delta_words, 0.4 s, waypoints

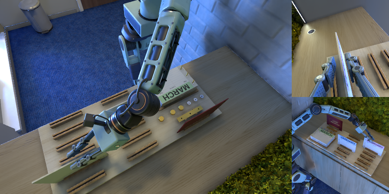R -199 505 65, -73 55 -40, -48 0 88, 26. Base. Camera 687, 2 87 49, 100 -3 0

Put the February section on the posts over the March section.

R left 16 down 22 near 9 tipaway 0 B500500500
